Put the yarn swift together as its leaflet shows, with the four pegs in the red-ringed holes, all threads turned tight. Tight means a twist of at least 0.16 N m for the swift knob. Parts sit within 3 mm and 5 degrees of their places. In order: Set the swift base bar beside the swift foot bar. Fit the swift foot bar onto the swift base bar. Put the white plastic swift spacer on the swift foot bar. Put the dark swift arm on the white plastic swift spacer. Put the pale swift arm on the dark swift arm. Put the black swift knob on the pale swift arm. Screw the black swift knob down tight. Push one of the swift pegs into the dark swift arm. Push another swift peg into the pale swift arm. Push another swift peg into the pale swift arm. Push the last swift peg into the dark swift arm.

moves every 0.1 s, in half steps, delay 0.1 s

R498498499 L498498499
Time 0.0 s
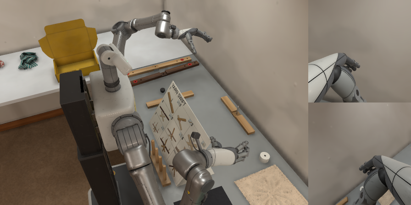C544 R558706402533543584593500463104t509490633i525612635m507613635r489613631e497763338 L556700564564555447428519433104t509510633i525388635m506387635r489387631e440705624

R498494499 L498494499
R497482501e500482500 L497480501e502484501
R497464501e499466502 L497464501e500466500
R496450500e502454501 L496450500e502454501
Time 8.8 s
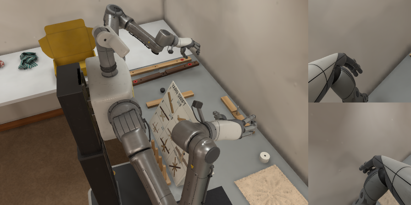C544 R558671402534543584593500463104t509490633i525612635m507613635r489613631e504727332 L547735593533592519408536486055t513485634i526413635m507413635r489456571e431677623

B483494505
R493496496 B469489509
B457484512
B450481514
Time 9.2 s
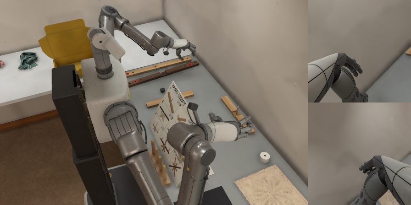C544 R549670398532543585594500465104t509490633i525612635m507613635r489613631e497726326 L534735589533592520408536484055t513485634i526413635m507413635r489456571e417677616

B446480515
B448481515
B456483513
B467487510
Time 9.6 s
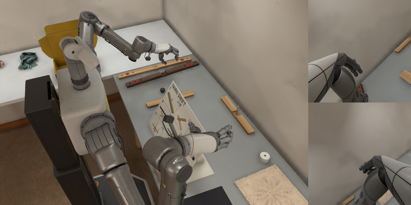C544 R532670389528542586595500469104t509490633i525612635m507613635r489613631e484727316 L509734579532592522409536480055t513485634i526413635m507413635r489456571e392678602

B480493506
hold
L503504507499500502500
hold
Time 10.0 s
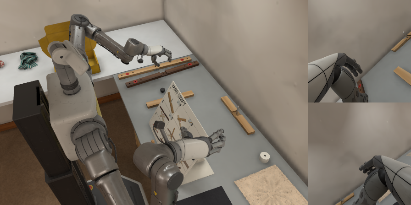C544 R529671388527543586595500470104t509490633i525612635m507613635r489613631e481727314 L504735577531592522409536479055t513485634i526413635m507413635r489456571e386678598

hold
hold
hold
hold
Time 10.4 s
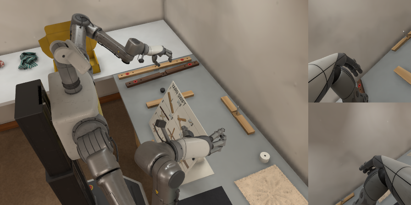C544 R529670387527542586595500470104t509490633i525612635m507613635r489613631e481727314 L503734577531592522409536479055t513485634i526413635m507413635r489456571e386677598

hold
hold
hold
L496512495498498503500
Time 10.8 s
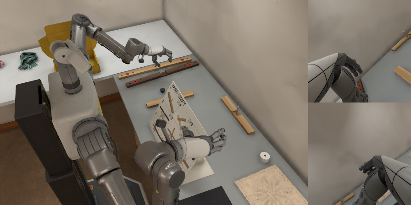C544 R530671388527543586595500470104t509490633i525612635m507613635r489613631e481727314 L504735578531593522409535479055t513485634i526413635m507413635r489456571e386677598

L493532491493498508500
L492558486488496512500
L491580480485492517500
L491594476482490522500
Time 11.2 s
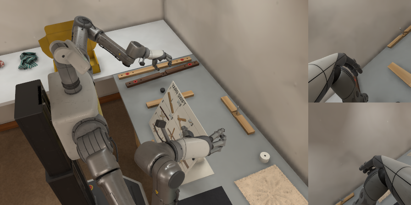C544 R529671388527543586595500470104t509490633i525612635m507613635r489613631e481727314 L502747574522596515407526473055t513485634i526413635m507413635r489456571e390684599

L491596476481492524500
L489596475484492523500
L490588478485492521500e538546499
L492566481488494516500
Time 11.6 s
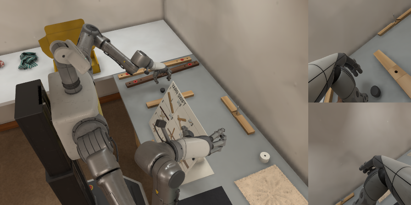C544 R529670388527543586595500470104t509490633i525612635m507613635r489613631e481727314 L500768569505600503406506465055t513485634i526413635m507413635r489456571e397696600

L496542488492496509500
L496520495497498505500
hold
hold
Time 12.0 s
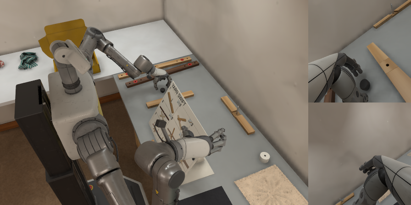C544 R529670388527543586595500470104t509490633i525612635m507613635r489613631e481727314 L499774567500600500407500463055t513485634i526413635m507413635r489456571e400699600

L498496499
hold
hold
L500512500t501497500i500504500m500503500
L502524501t501493500i500507500m500507500
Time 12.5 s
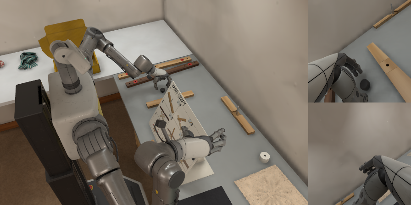C544 R529671388527543586595500470104t509490633i525612635m507613635r489613631e481727314 L499774567500600500407500463054t513484634i526414635m507414635r489456571e400700599

L502526501t502490500i500510500m500510500
L501520503t502489500i500510500m500510500
L499510502t502490500i500510500m500510500
L498502499t501492500i500505500m500505500
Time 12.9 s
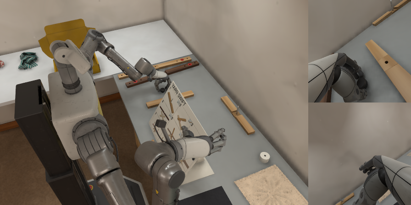C544 R530671388527543586595500470104t509490633i525612635m507613635r489613631e481727314 L500779568500600500407500463029t515472634i526427635m507426635r489456571e400703599

Lt500498500i500505500m500505500
Lt500495499i499504499m500503499
Lt502478493i498512497m500511496r500500497
Lt504463484i497518493m499517492
Lt505460481i497520492m499518491r500500497
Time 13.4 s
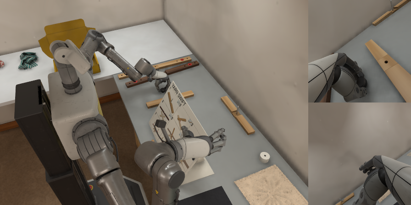C544 R529671388527543586595500470104t509490633i525612635m507613635r489613631e481727314 L500779568500600500407500463024t515470634i525429635m507429635r489456569e400703599

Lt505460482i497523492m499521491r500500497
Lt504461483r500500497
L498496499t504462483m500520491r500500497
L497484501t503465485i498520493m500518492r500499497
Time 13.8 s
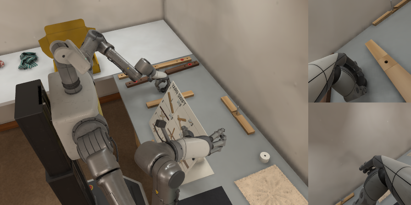C544 R529671388527543586595500470104t509490633i525612635m507613635r489613631e481727314 L500779568500600500407500463023t515469634i525430636m506430635r489456566e400703599

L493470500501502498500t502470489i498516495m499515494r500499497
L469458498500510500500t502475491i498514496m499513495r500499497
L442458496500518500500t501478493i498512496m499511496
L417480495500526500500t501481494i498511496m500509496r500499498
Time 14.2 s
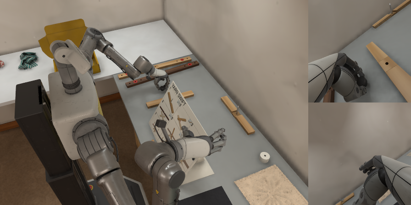C544 R530671388527543586595500470104t509490633i525612635m507613635r489613631e481727314 L496772567500600500405500468022t515469634i527430636m506430635r489455562e394694600

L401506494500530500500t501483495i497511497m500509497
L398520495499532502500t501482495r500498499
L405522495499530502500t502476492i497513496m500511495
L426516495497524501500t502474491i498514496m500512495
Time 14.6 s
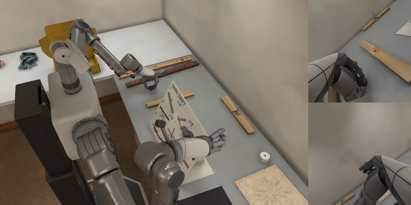C544 R529670388527543586595500470104t509490633i525612635m507613635r489613631e481727314 L476773566500600501401500489023t515469634i526430636m506430635r489453560e379681597

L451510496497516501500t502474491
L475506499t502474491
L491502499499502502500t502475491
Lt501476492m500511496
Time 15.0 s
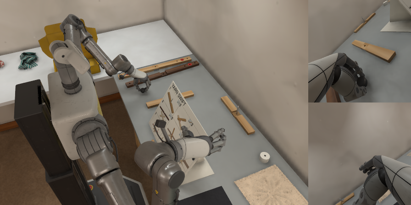C544 R529670388527543586595500470104t509490633i525612635m507613635r489613631e481727314 L468775566500600500400500499022t515469634i527430636m506431635r489453560e375677596

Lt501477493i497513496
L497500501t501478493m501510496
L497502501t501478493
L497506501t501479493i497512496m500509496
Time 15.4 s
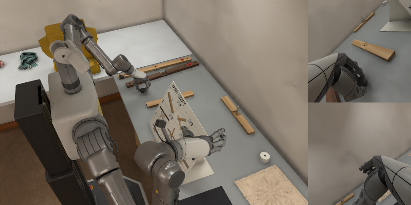C544 R529670388527543586595500470104t509490633i525612635m507613635r489613631e481727314 L467776566500600500400500499022t515469634i527430636m506431635r489453560e375677596

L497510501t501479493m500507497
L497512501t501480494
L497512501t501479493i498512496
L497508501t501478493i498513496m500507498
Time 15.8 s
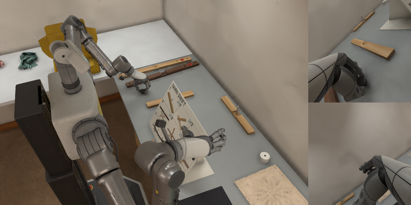C544 R529670388527543586595500470104t509490633i525612635m507613635r489613631e481727314 L467778566500600500400500499021t516468634i526431635m507432634r489453560e375679596

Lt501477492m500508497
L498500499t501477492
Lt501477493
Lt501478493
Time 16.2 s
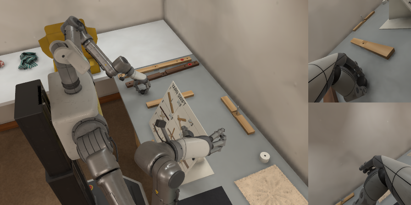C544 R529670388527543586595500470104t509490633i525612635m507613635r489613631e481727314 L467779566500600500400500499021t515469634i526430636m507432635r489453560e375680596

Lt500483495i498510497m500506498
Lt500494498i499503499m500502499
Lt500499500i499500500m501500500
Lt500500499i499500500m501500500
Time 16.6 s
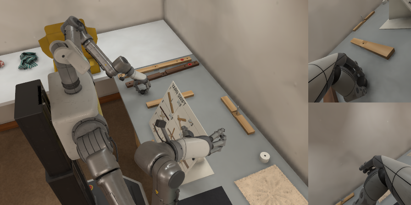C544 R529671388527543586595500470104t509490633i525612635m507613635r489613631e481727314 L467779566500600500400500499025t515470634i527429636m507431635r489453560e375680596

Lt500500499
Lt500499500i500500499m500499500
Lt500501500i500498500m499497500
Lt499505500i500493500m499492500r500502503
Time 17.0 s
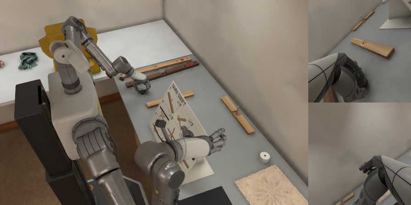C544 R529671388527543586595500470104t509490633i525612635m507613635r489613631e481727314 L467779566500600500400500499028t515472634i526427636m507429635r489453560e375680596

Lt499508500i499490500m500490500r500503507
Lt499505500i499494499m500494500r500503507
Li500499499r500501506
Li500501500r500500504
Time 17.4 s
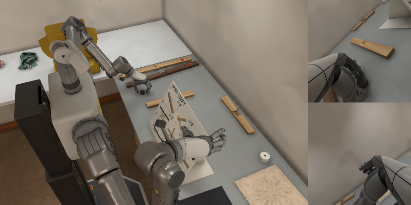C544 R529670388527543586595500470104t509490633i525612635m507613635r489613631e481727314 L467779566500600500400500499042t514479634i526419635m507421635r489456568e375680596

Lr500500503
hold
hold
L497488501r500500501
L498476499
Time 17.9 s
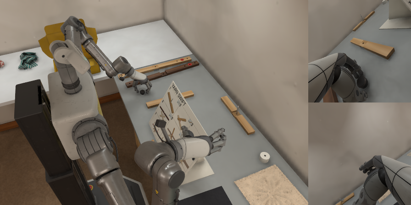C544 R529670388527543586595500470104t509490633i525612635m507613635r489613631e481727314 L467779566500600500400500499042t514479634i526420635m506421635r489456571e375679596

L498470499
L498472499
L498482499
hold
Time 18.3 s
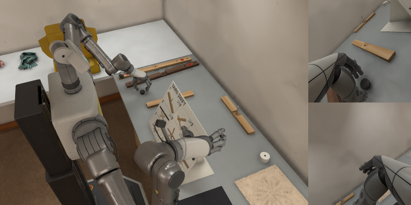C544 R529670388527543586595500470104t509490633i525612635m507613635r489613631e481727314 L467773566500600500400500499042t514479634i526420635m506421635r489456572e375674596

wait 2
Lt500501501i500499501m500499501
Lt499507502i500491502m500494501r500501505
Lt497518502i500483502m500484502r499499526
Lt496526499i499474499m500475500r498471553
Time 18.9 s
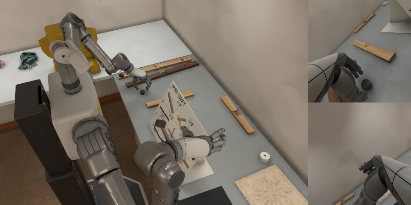C544 R529670388527543586595500470104t509490633i525612635m507613635r489613631e481727314 L467773566500600500400500499047t513481635i526417637m507419636r489457573e375674596

Lt497523497i499478497m500475499r498441552
Lm500483498r500442529
Li500495499r501461506
Lr501481498
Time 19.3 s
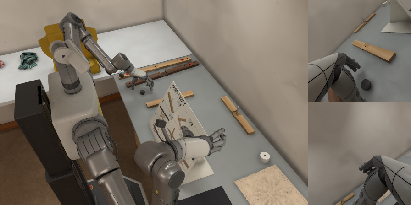C544 R529670388527543586595500470104t509490633i525612635m507613635r489613631e481727314 L467773566500600500400500499104t509509633i525388635m507388635r488400633e375674596

hold
L505498499t501494501i500506501m500504500r500503499
L521498496499498497500t502490501i500510500m500508500r500509500
L549496492501498494500t502488501i500511500m500511500r500512500
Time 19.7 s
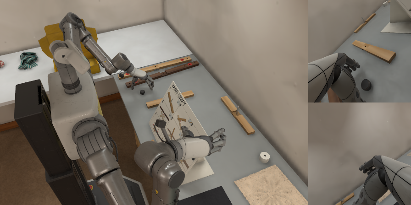C544 R529670388527543586595500470104t509490633i525612635m507613635r489613631e481727314 L468773566500600500400500499099t509506633i525392636m507390635r488391631e376676596

L577492488503496490500t502489500i500510499m500511500r500511500e541558517
L595492485504494486500t502490500i500509500m500510500r500511500
L604490483504494486500t501496500m500505500r500505500
L605490481504494486500t501496500i500505500m500505500r500504500
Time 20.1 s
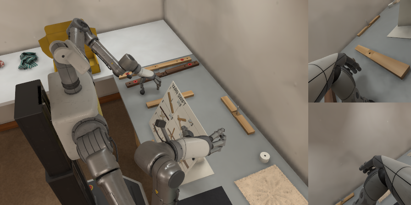C544 R529671388527543586595500470104t509490633i525612635m507613635r489613631e481726314 L483772564506600501400506496074t511493634i525404635m507402635r488404631e383686599

L606490482505494484500t500499500i500501500m500501500
L606492482505494484500t500488500i500506500m500503500
L606490482505494484500t500499500i500501500m500501500e582566491
L606490482503494483500t500497500i500502500m500502500e584560485
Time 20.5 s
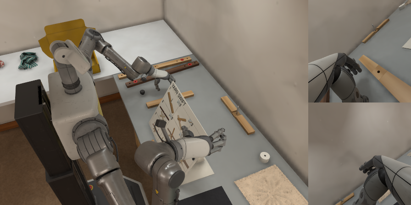C544 R529670388527543586595500470104t509490633i525612635m507613635r489613631e481726314 L510771559517599504402517492061t513486634i525411635m507406635r488408631e404706599

L606490482503494483500t499504500i500498500m500502500
L604492483505494484500
L605490481504494486500
L606490475502494489500
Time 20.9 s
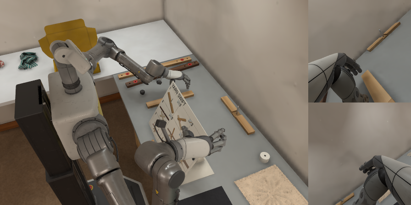C544 R530671388527543586595500470104t509490633i525612635m507613635r489613631e481726314 L533769556526596507404527488063t512488634i525409635m507408635r488408631e422718593

L604490466500494493500t500501500e596528460
L599488459496494500500
L595486450492492505500
L594486444490492508500
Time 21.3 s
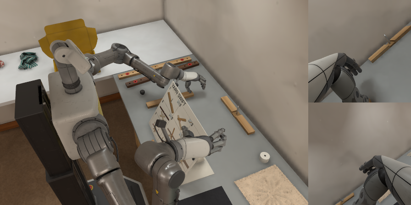C544 R530671388527543586595500470104t509490633i525612635m507613635r489613631e481726314 L555767548527596506405528483064t512489634i525409635m507409635r488408631e443721584

L592486443489494510500
L593486441489494510500
L590488442491492511500e602480423
L590488442490492513500
